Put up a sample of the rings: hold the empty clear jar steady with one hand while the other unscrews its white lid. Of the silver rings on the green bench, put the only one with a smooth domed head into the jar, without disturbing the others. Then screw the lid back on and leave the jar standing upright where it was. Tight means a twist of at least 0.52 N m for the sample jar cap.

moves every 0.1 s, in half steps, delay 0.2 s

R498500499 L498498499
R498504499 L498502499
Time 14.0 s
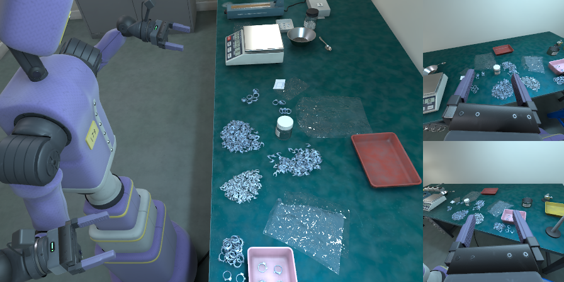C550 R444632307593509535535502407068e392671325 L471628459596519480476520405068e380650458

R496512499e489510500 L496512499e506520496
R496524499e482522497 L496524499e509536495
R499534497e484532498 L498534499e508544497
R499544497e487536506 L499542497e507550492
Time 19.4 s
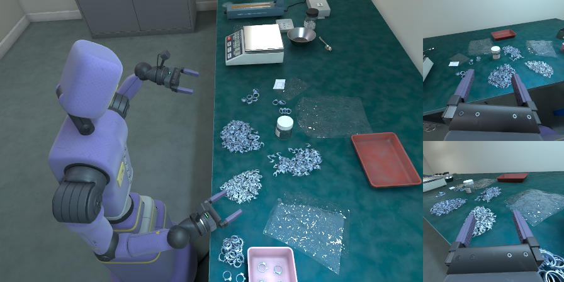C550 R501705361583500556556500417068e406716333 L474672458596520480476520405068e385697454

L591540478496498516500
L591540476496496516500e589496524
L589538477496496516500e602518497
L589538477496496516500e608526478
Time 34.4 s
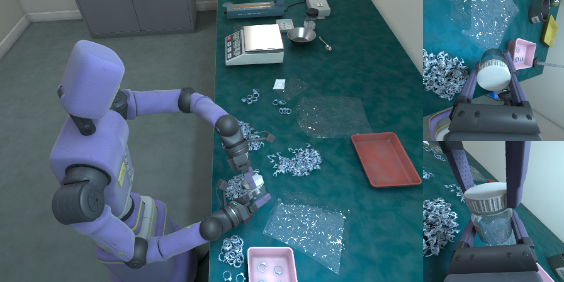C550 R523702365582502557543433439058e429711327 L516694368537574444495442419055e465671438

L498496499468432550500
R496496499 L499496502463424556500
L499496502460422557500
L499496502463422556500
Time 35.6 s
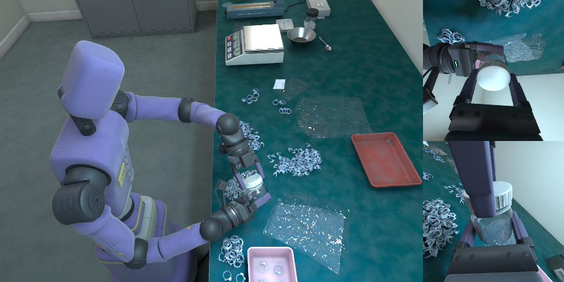C550 R523701365583499556541432439057e429711326 L516693368535575444581505558055e464678434

L501500503464420553500
L501500503466420553500
L501500503465420555500
L501500503465420555500
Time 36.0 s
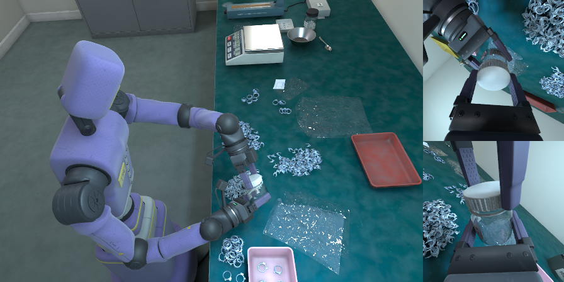C550 R523701365583499556542433438057e429711326 L516693369535574443525551582055e463682431

L499500502466422553500e496510483
L499498502466422553500
L499498502465422555500
L499498502465422557500
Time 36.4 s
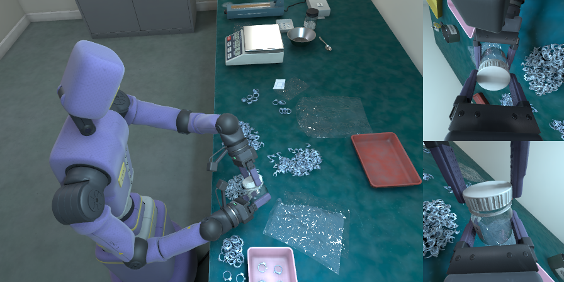C550 R523701365583499556542433438057e429711326 L516693369536574444454567558055e462686427

L499498502464422554500
L499498502464424553500
L499498502472436545500
L499498502479452532500
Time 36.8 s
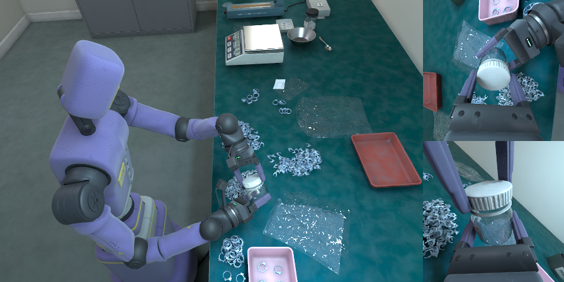C550 R523701365583500556541433438057e429711327 L516693369536575444410544500055e460689422

L496494505487472516500
L493490508
L494492504500500500500
hold
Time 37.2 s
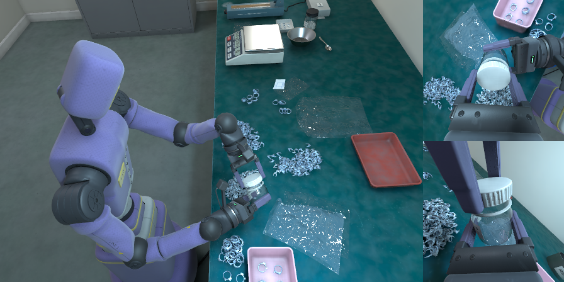C550 R523701365583500555541433438057e429711327 L515692369538574444408522467055e459691418

hold
L490488515504500501500
L480478533507498505500
L470488555515496510500
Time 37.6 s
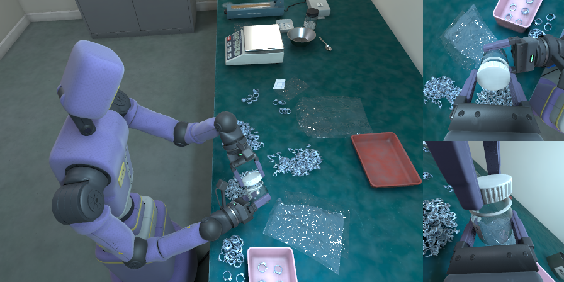C550 R523701365583500556541433438057e429711327 L515692370537575445408522468055e459691418

R496496500 L464504574525496518500
R487496495502498501500 L465522583528496522500e504488551
R477492487503496503500 L467536584530496523500e498484570
R463488475505494504500 L466544581530494523500e494480575
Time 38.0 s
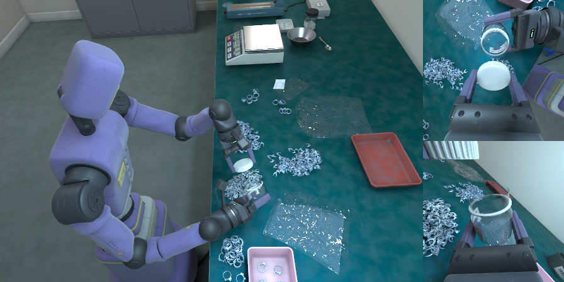C550 R522701364583500556542433438057e429711326 L509691383531585457407517467055e460690423

R449486465507492505500 L467548577530494523500e489476571
R444484461509490506500 L471558568530494523500e489476560
R444482461510490506500 L475568557530494523500e489484539
R444484461510490506500 L482576540528494522500e494502509
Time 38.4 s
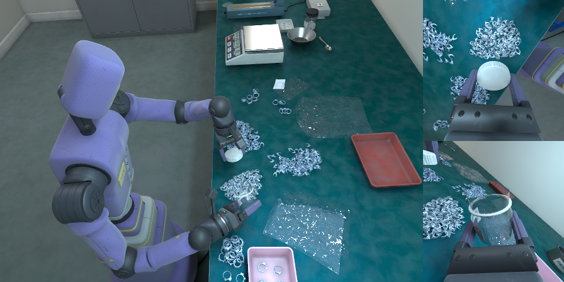C550 R514699358580501560547438438057e423712320 L502702401517596478406509466055e457686439

R444484461509490506500 L489580523525496518500
R445484459509492506500 L494568510517498511500
R446486462509492506500 L494550504509498506500
R456488470507492505500 L496528500
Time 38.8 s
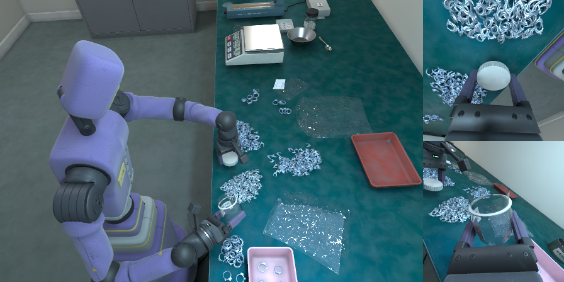C550 R502696349576501565555445437057e413710311 L499719408502600498407501464055e456686443

R469490479505494504500 L498512499500500500513
R485494490 L500504500
hold
L497500501
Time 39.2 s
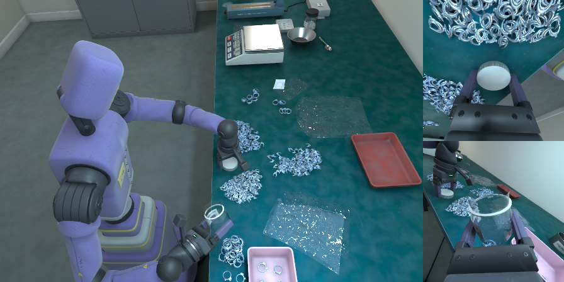C550 R493694342572500569560450438057e405707305 L499725408500600500407500463064e455688442

hold
R497498501
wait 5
R499500502
hold
hold
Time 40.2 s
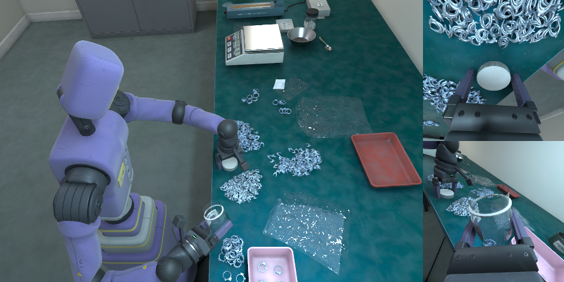C550 R493694342572500569560450437057e404707305 L499725408500600500407500463068e455689442

hold
L498482506498498499500
L499462513495492496500
L503444525490484492500
L504436538485478488500
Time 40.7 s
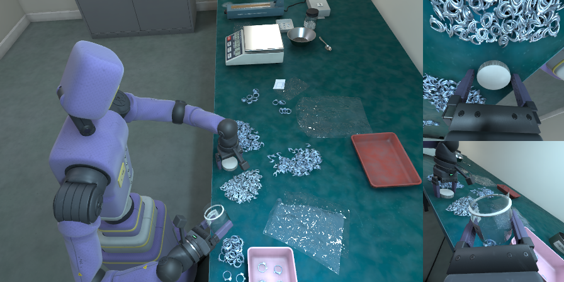C550 R494694342572500569560450437057e404707305 L499723409500600499407500462068e455688442

L507446554484474485500
L510464568484472485500
L511480575482470484500e462488552
L512492580483470483500
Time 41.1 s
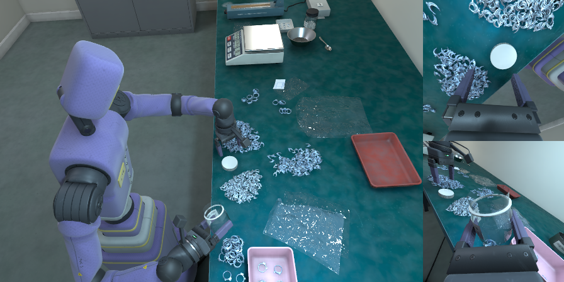C550 R493694342572500569560450438057e404707305 L500711417510599491415504448068e452685450

L511496582485472483500
L512498580485472483500
L513500581488472482500
L513500582488472482465
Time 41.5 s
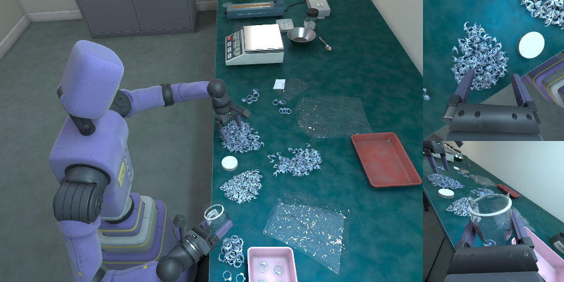C550 R493694343572500569560450438057e404707305 L503708435525595482429506430068e441683461

L511500582487472480500
L511500582487472480500
L513502582488472480500
L513506582488472480500
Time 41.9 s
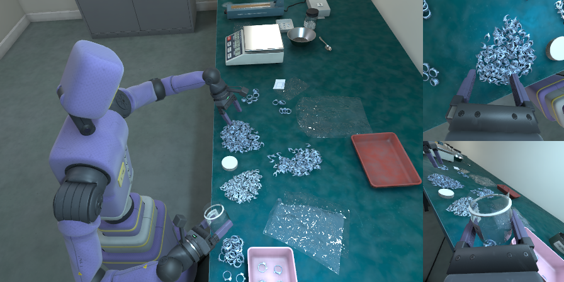C550 R493694343572500569560450438057e404707305 L506709453543588479447506415055e431682468

L511510582489472479500
L510514584491472479500
L511518582491472479500
L510518577491474479500
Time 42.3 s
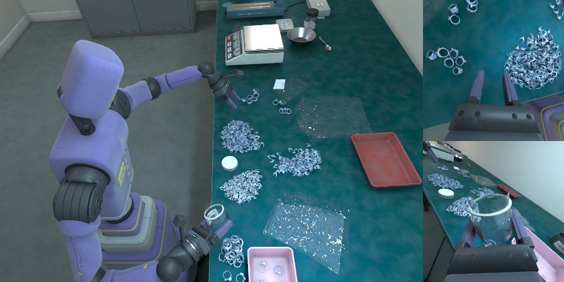C550 R493694343572500569560450438057e404707305 L509710472560578482467504406033e426683469

L507516563494478483500
L505512543496484488500
L502506518
L499500502501498498500
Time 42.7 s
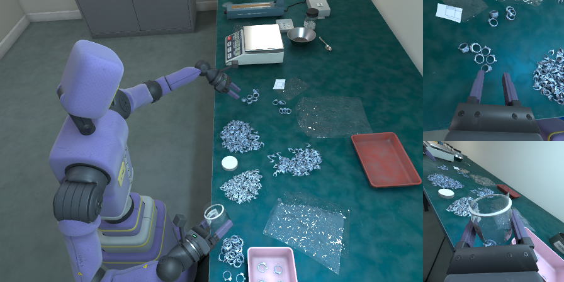C550 R493694343572500569560450438057e404707305 L511713490574567490486501401033e427685468

hold
hold
hold
hold
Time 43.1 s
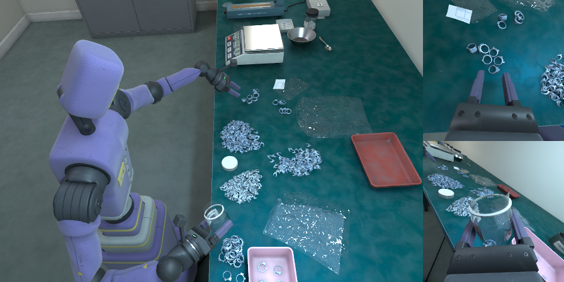C550 R493694343572500569560450438057e404707305 L512714493576564492489500401033e428686467

hold
hold
L500496496
hold
L497498497
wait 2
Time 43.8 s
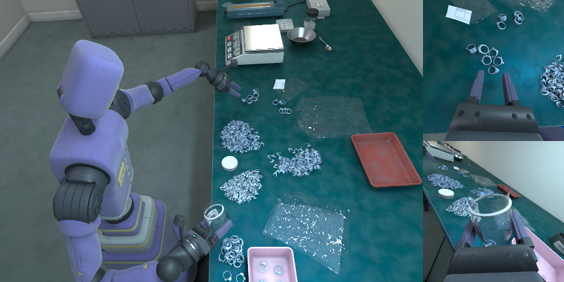C550 R493694343572500569560450438057e404707305 L512714492576564492489500401033e428686467

L503504497
L513514494
L520522493
L523526492
L514524493
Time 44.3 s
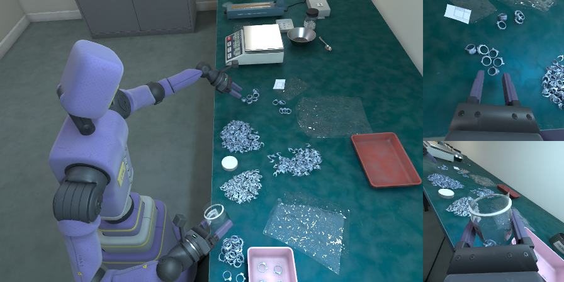C550 R493694343572500569560450438057e404707305 L514716492576564492489500401033e430686466

L504520495
L499514497
L499506497
L499502497
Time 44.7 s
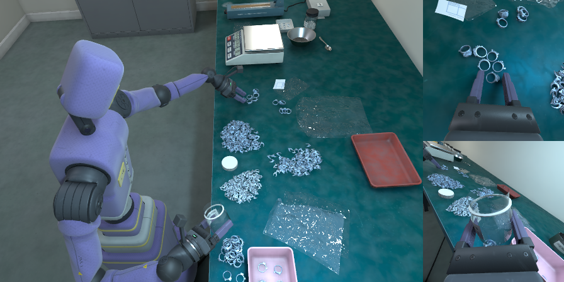C550 R494694343572500569560450438057e404707305 L518722491576564492489500401033e435687463

hold
hold
hold
L497500497500500500497
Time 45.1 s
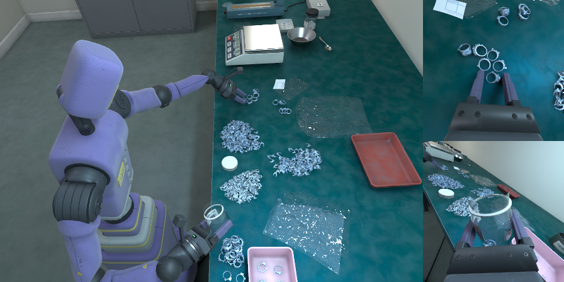C550 R493694343572500569560450438057e404707305 L518723491576564492489500401033e436687462

hold
hold
L497500497500500500497
hold
L498500499500498500497
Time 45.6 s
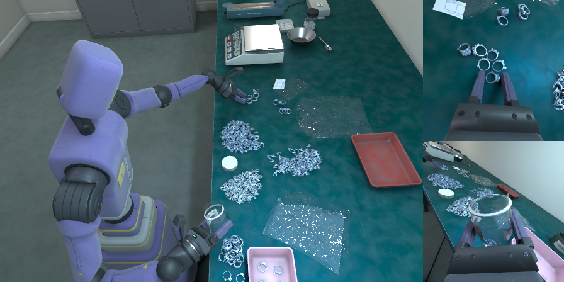C550 R493694343572500569560450437057e405707306 L518723491576564491489500401028e436687462

hold
L498500499500500500497
hold
L497500497
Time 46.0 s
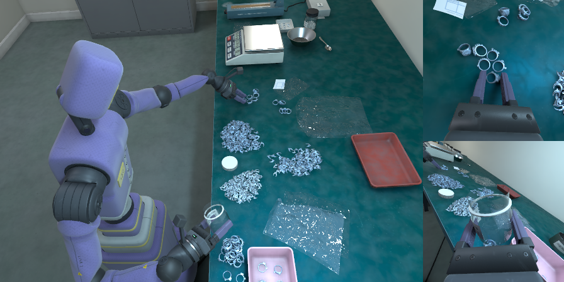C550 R493694343572500569560450438057e405707305 L518723491576564492489500401025e436687462

hold
hold
L497478497500502500500
L497454492500506500500
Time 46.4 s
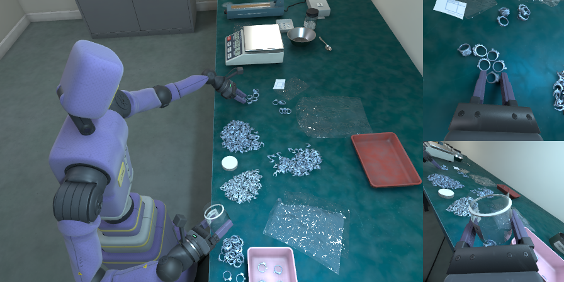C550 R494694343572500569560450438057e405707305 L518723491576564492489500401025e436687462

L496430477500512500500
L495416457500520500500
L494424433500524500500e488484515
L494440412500524500500
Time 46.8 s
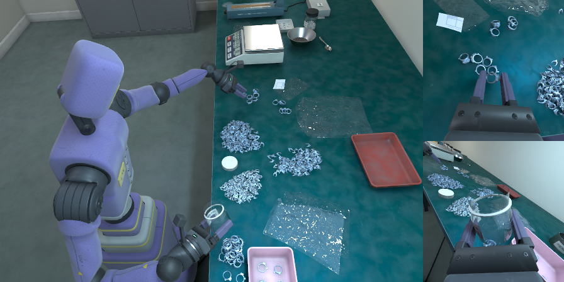C550 R493694343572500569560450438057e404707305 L518712488576564487483500402025e434685465

L493450403500524500500
L494454401498526499500
L493456398498526499500
L493456398498526499500
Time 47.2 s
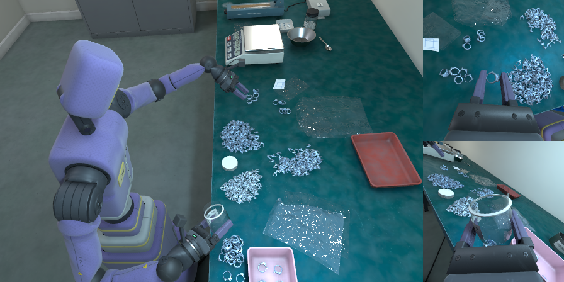C550 R493694343572500569560450438057e404707306 L518699469572565474465501406025e431683467

L495456399498526499500
L495456399498526499500
L494458396498526499500
L492462396500526500500
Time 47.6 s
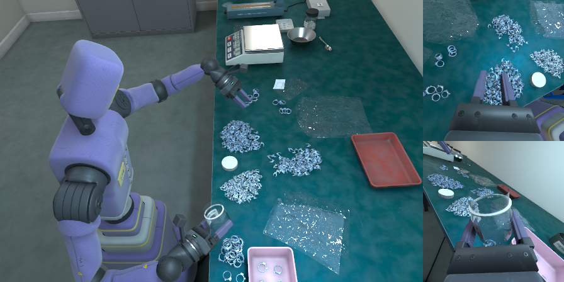C550 R494694343572500569560450437057e404707306 L517690447566564461448500414025e434683466

L492470394500526500500
L492478394498524499500
R500500500 L492488394498524499500
R506504507500504500500 L491496391498526499500
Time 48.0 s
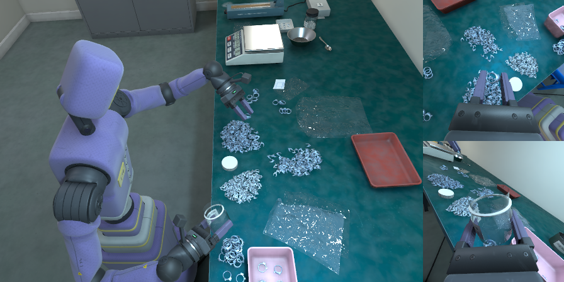C550 R494694343572500569560450437057e404707306 L516683424557565449433501426025e443683461

R526516525500512500500 L491500391498526499500
R546526546499522497500e533526547 L492502394498526499500
R559530558497528497500e540534574 L492504394500524500500
R566528561494530498500e545532599 L491504393500524500500
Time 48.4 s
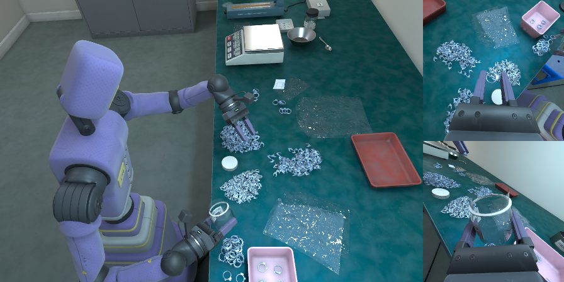C550 R498697347577500564555449434057e406708308 L515683400546565439420500439025e451684451

R572520558494530498500e554524614 L491504398498524499500
R573510555496528499500 L492506406498522499500
R557500540498518499500 L496514429498516499500
R535496525 L500518457
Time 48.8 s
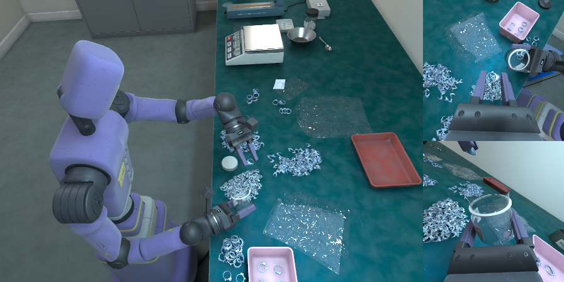C550 R514702360589500546538446425057e416715328 L515684378535565432411500455025e459685438

R516496513500502500500 L501518477500502500500
R503496503 L501514487
L498506493
L497500497
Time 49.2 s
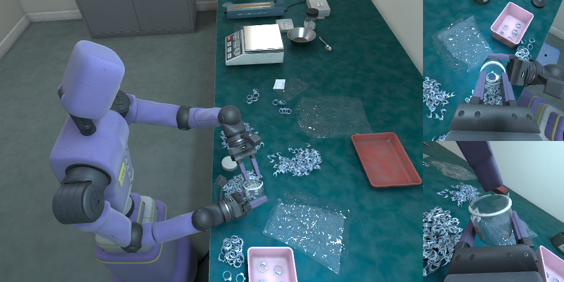C550 R522702365591500541534445423057e423714339 L515688369531565430409500459025e461685431

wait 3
L497498501
L497500503
R499498497
hold
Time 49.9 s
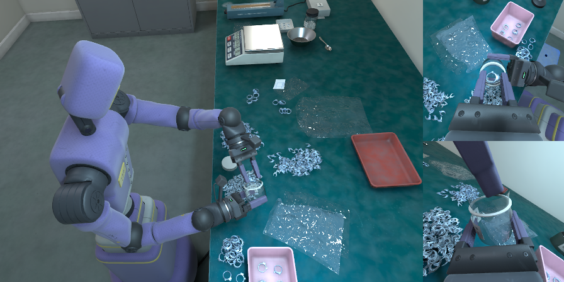C550 R521702365591500540534446423057e423714339 L515689369531564430409500459025e461686431

hold
L498498499500500500497
R496498500 L498498499500500500511
L496498500
L496498500
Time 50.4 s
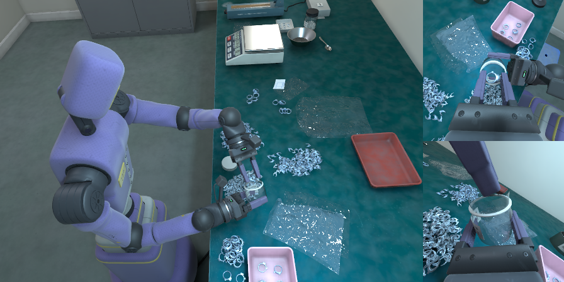C550 R522702365591500540534446423057e423714339 L515689369531564430409500459025e461686431

hold
hold
hold
L494488510504500500500
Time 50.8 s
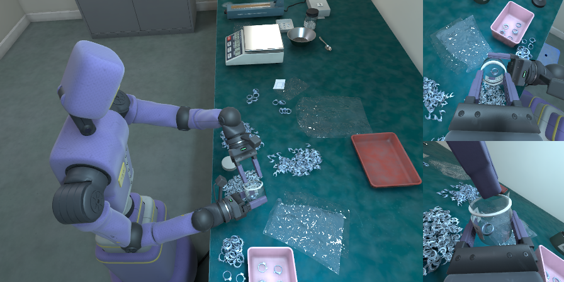C550 R521702365591500540534446423057e423714339 L515689369531564430409500459036e461686431

L486478525508500501500
L478480545518500503500
L472488564528498505532e502470537
L469498574531498508500
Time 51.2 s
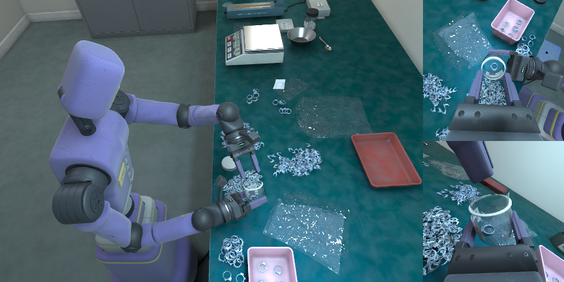C550 R521702365591500541534446423057e423714339 L513686373531568433409501459036e461684433

L468510576532500511500
L468518576534500511500
R500498500498498499500 L468522576534500511500
R503496499493490497500 L470532572533500513500
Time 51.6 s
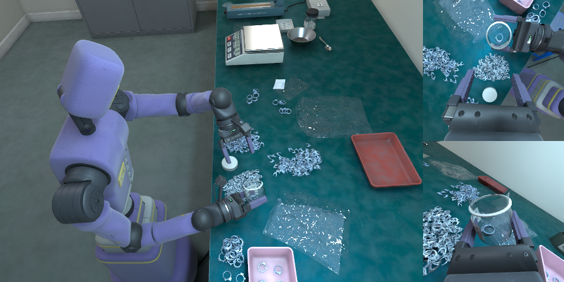C550 R521702365591500541534445423057e423714339 L507687389527584452409505459068e460679442

R503496497488484493500 L471544564533500515500
R505496498484480492500 L477558547532502517500
R505496498484480492500 L483570532531502519500
R501498496490486494500 L488576519531500519500
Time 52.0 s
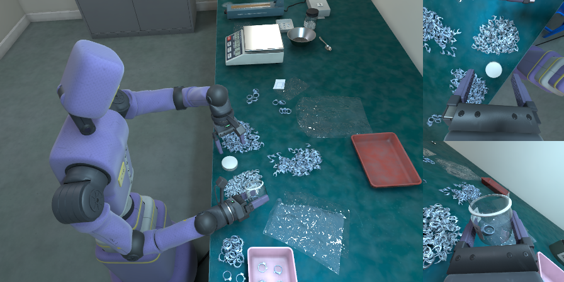C550 R522702365588500548538439430057e426713332 L501695404518595474408506461068e457678449

L492574510528502517500
L493558506523502513500
L494538504516500508500
L496518500507500505500
